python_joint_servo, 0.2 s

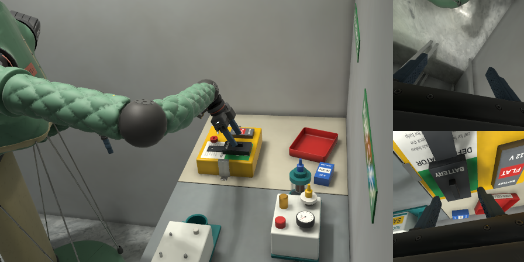R joints 84 36 -106 103 -127 75 -80, 817 -137 925, 41 -16 -90, 38 92 1, 68. L joints -28 7 -14 144 2 -107 7, 328 155 808, 12 -8 -99, 18 98 -6, 110. Torso joints 778. Camera 613 -1439 1774, 4 85 -52, 99 -12 -12
right.servo_j([1.474, 0.630, -1.849, 1.806, -2.210, 1.306, -1.398])
right.gripper.move(0.068)
left.servo_j([-0.491, 0.129, -0.251, 2.518, 0.042, -1.868, 0.116])
left.gripper.move(0.110)
torso.move(0.778)

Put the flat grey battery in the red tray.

right.servo_j([1.489, 0.573, -1.828, 1.769, -2.177, 1.334, -1.400])
left.servo_j([-0.491, 0.129, -0.250, 2.518, 0.043, -1.868, 0.115])
